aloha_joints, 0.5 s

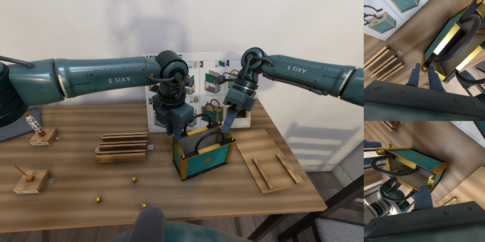R joints 85 46 -92 80 -61 90 -11, 460 -204 137, -36 38 -85, 59 -61 -53, 0. L joints 93 5 -97 80 -86 84 -159, 460 -42 141, 0 1 -100, -81 -59 -1, 21. Torso joints 391. Base. Head -9 43. Camera 110 -13 524, 72 -11 -69, -15 -99 0
[1.624, 0.096, -1.698, 1.401, -1.502, 1.463, -2.779, 0.19, 1.479, 0.800, -1.597, 1.403, -1.073, 1.563, -0.190, 0.00, 0.391, 0.000, 0.000, 0.000, -0.154, 0.758]

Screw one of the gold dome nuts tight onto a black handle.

[1.646, 0.091, -1.726, 1.400, -1.478, 1.443, -1.740, 0.19, 1.475, 0.800, -1.600, 1.403, -1.076, 1.560, -0.191, 0.00, 0.391, 0.000, 0.000, 0.000, -0.155, 0.758]
